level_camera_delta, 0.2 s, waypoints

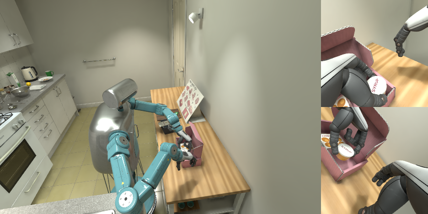R 96 781 607, 0 100 0, 93 0 37, 66, tips 15 6 124, 21 87 126, 4 87 125. L 106 799 737, -19 87 -46, -96 -7 26, 23, tips 15 -20 124, 15 -71 125, 6 -45 63. Base. Camera 911, -3 52 85, 100 6 0

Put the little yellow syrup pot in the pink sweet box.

R500500500500500500499t500500500i500500500m500500500 L501500500499500500485t499490498i502513497m500500500 B500500500
